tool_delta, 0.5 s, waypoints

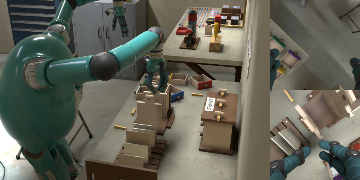R 79 661 1352, 5 100 2, 77 -5 64, 14, tips 0 -16 146, 12 15 146, -12 15 146. L -103 601 2003, 0 100 0, -47 0 88, 126, tips 0 75 145, 12 -74 147, -12 -74 147. Base. Camera 885, -1 44 90, 100 2 0

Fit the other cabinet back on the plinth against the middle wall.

R414319550501505433499t500500500i500500500m500500500 L500500500500500500500 B500500500
